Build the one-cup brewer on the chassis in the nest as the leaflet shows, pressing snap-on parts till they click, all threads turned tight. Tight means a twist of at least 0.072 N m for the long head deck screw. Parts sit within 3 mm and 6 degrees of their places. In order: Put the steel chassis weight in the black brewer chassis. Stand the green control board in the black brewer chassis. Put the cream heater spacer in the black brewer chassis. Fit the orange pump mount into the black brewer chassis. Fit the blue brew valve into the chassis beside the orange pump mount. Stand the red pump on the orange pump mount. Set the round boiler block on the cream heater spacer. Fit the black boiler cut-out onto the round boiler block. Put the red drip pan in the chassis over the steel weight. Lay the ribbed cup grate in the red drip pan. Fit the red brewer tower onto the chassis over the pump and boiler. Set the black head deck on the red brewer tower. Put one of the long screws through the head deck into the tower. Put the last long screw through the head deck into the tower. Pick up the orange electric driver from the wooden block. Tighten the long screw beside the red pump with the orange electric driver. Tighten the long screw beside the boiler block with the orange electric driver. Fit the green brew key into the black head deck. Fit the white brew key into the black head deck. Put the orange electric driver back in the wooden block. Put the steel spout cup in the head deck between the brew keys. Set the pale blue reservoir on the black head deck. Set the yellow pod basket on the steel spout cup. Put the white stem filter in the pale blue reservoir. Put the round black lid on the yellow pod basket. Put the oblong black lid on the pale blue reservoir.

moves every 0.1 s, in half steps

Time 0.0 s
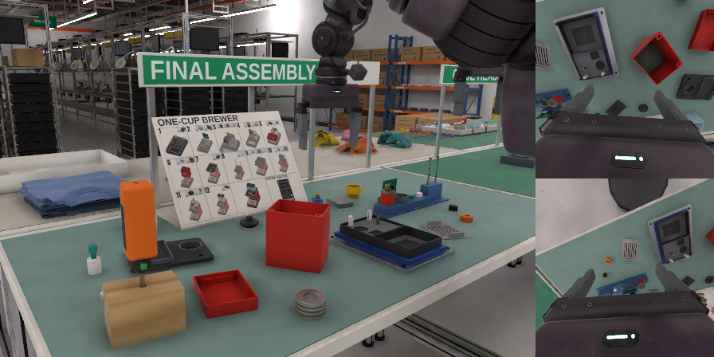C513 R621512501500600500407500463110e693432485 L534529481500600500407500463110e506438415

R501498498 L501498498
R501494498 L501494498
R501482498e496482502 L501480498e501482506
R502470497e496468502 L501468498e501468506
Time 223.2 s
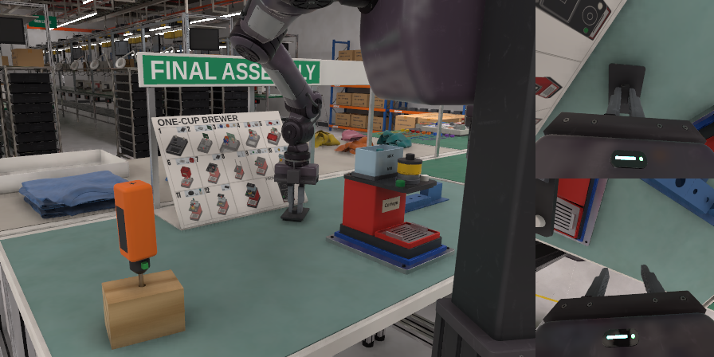C513 R620539502500600500538500593058e679438471 L521580533500600500596500473013e495470474

L521430473500510500500
L539412456500516500500
L545406448500520500500
L545406448498520499500
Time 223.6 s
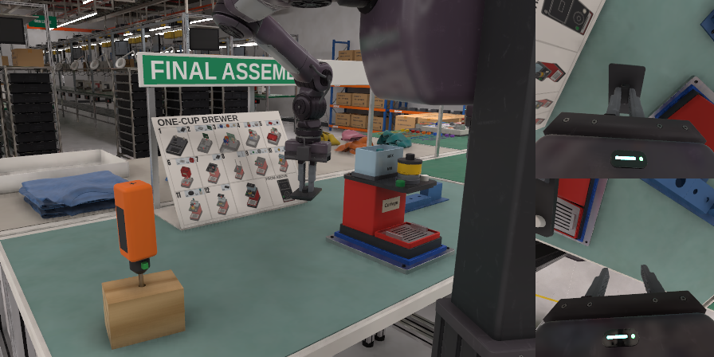C513 R620539502500600500538500593058e679438471 L528563525500600501593501462013e487459473

L546406449498520499500
L548406450498520499500
L548406450500520500500e505434496
L546406449500520500500e518414495
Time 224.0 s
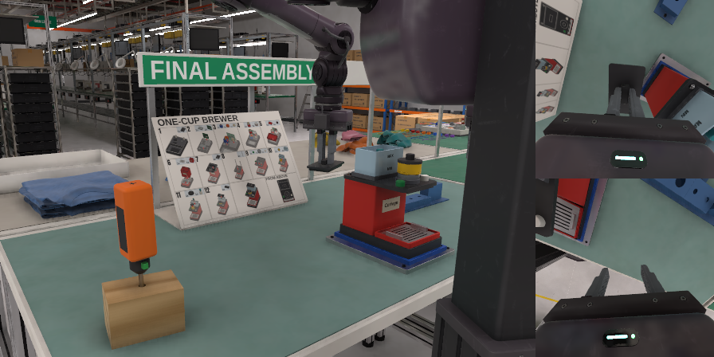C513 R620539502500600500538500593058e679438471 L539542515500600501586500448013e484445471

L546406449497520501500e521418492
L549410448497522501500e525426490
L557430439498524499500e532434490
L564454432500528500500
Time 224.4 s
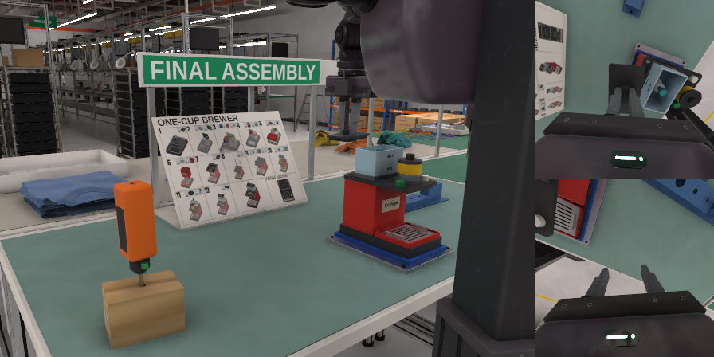C513 R620539502500600500538500593058e679438471 L550523503500600500576500435013e489428469

L568484425500530500500
L566508428498530499500
L542518456498518499500
L512518484
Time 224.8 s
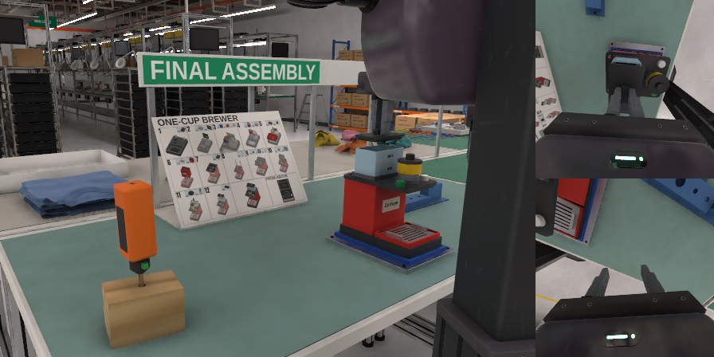C513 R620539502500600500538500593058e679438471 L564523490499600500561500421013e497427471

L498512496
hold
hold
hold
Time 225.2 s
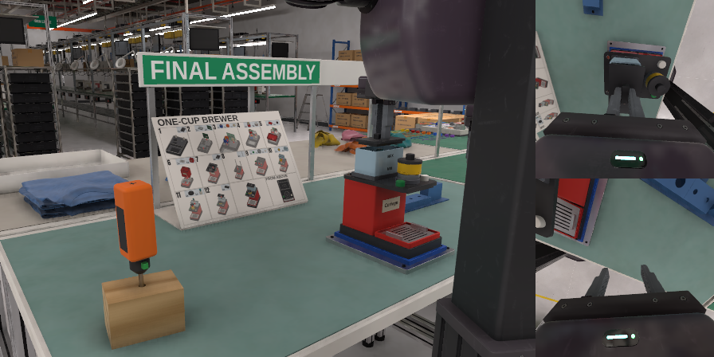C513 R620539502500600500538500593058e679438471 L563525490500600500561500421013e497428471

L500500500
L500502504503502499500
L499506506509502501500
L498508503513500501500
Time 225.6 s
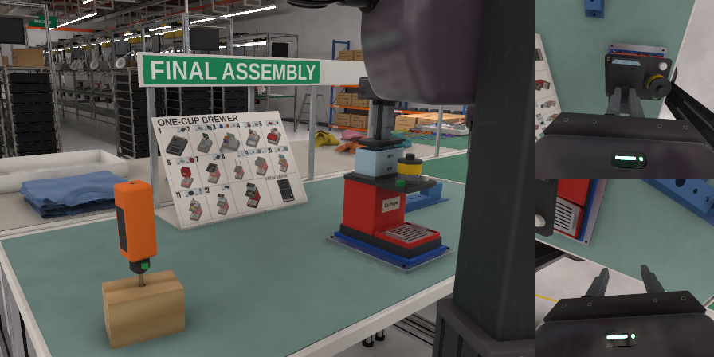C513 R620539502500600500538500593058e679438471 L564525491500600503561502421013e497428471

L498508499511500502500
L498506496
L497504489
L497502486498498499500
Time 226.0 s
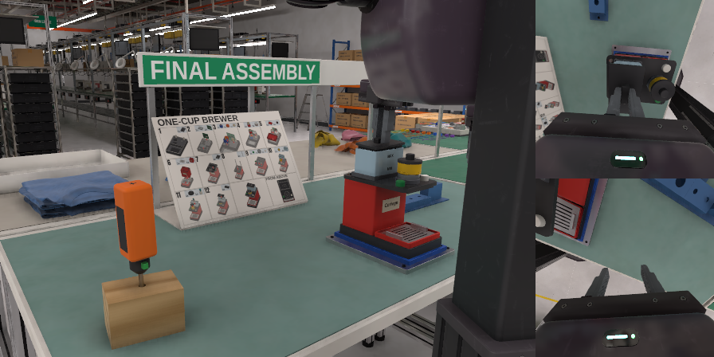C513 R620539502500600500538500593058e679438471 L564527490499600507561507421013e498428472

L496504491492500497500
L496506495488500497500
L498504496489500498500
hold
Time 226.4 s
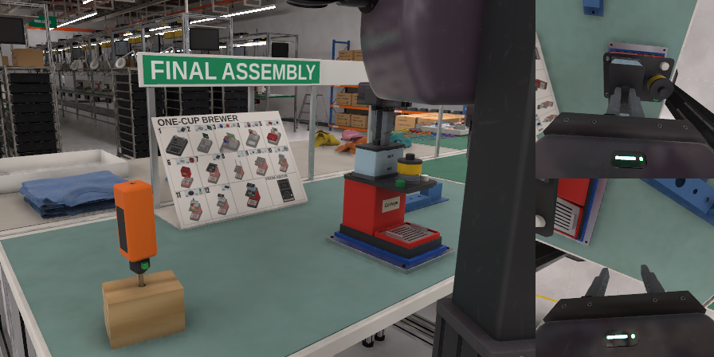C513 R620539502500600500538500593058e679438471 L563528490500600502561501421013e497430472

hold
hold
L499510497
L499520502
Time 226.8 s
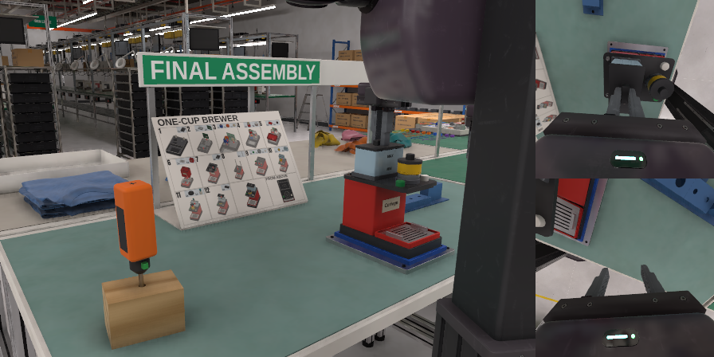C513 R620539502500600500538500593058e679438471 L563528490500600501561501421013e497430472

L500518500
hold
hold
L501508498
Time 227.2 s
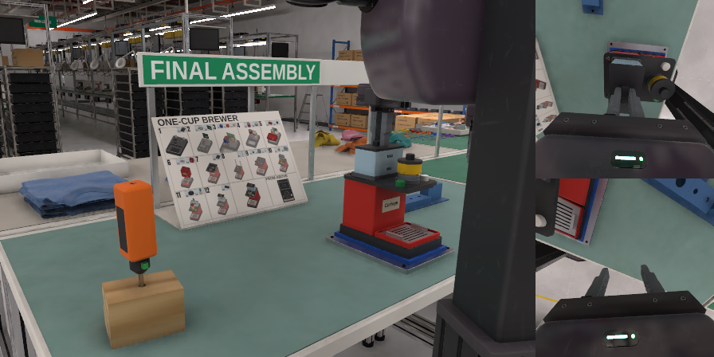C513 R620539502500600500538500593058e679438471 L563529490500600500561500421013e498430472

L501500498500500500511
L501498498
hold
hold
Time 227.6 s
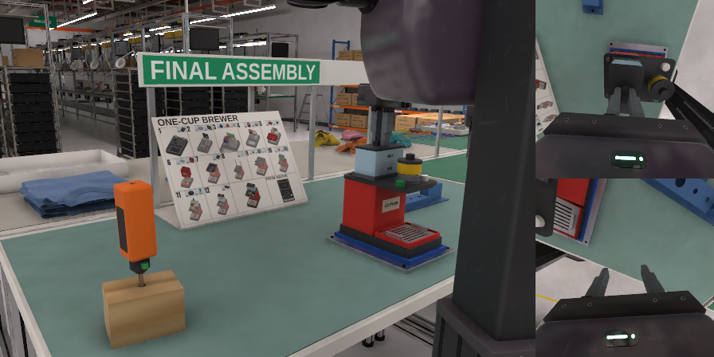C513 R620539502500600500538500593058e679438471 L564529491499600500561500421020e498430472

hold
hold
L498494496
L498470496
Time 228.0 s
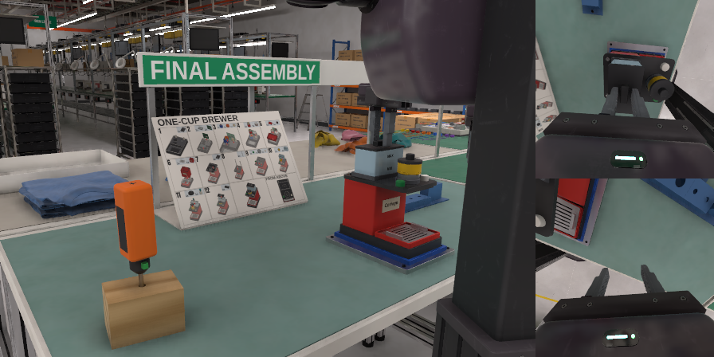C513 R620539502500600500538500593058e679438471 L564528490500600500561500421024e498430472

L494448499
L470456495
L443478490e451482476
L415494489
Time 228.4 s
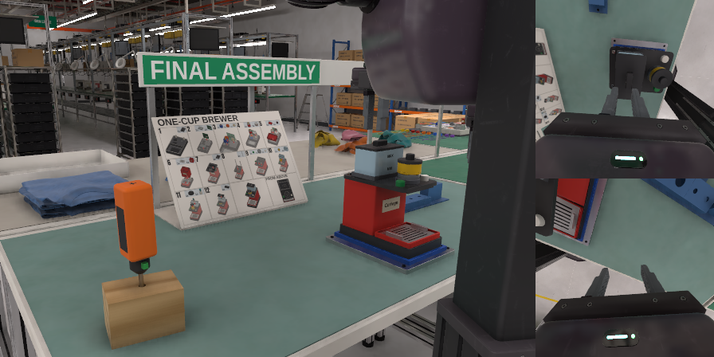C513 R620539502500600500538500593058e679438471 L557520490500600500561500421024e491425468

L396502489
L388510487
L390514488
L393514487e422512444
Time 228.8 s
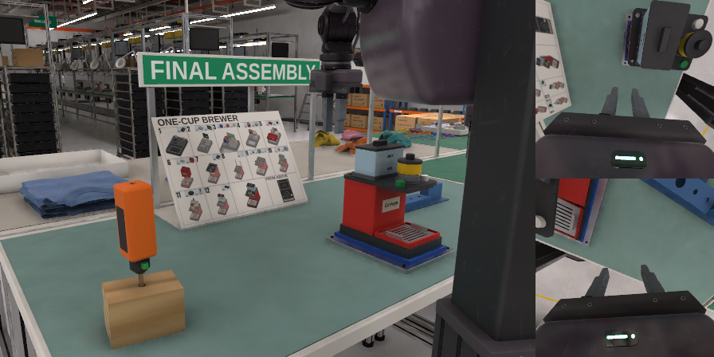C513 R620539502500600500538500593058e679438471 L534522488500600500561500421024e471426458

L393514487e428512438
L395518486e433518437
L406520488e446518443
L443520493
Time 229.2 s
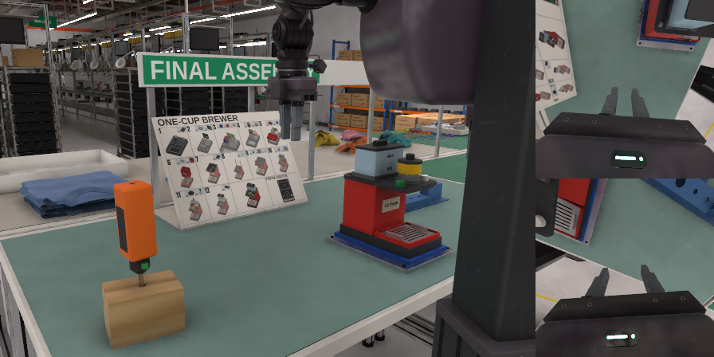C513 R620539502500600500538500593058e679438471 L511526485500600500561500421024e456430443

L480518497
L500510500
hold
hold
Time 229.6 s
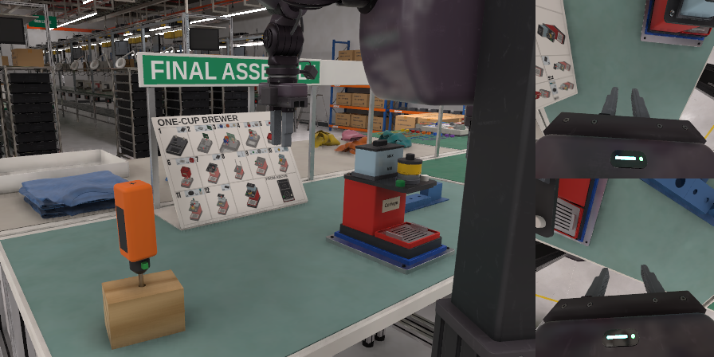C513 R620539502500600500538500593058e679438471 L509528485500600500561500421024e455431442

hold
hold
L499500497
L499500497
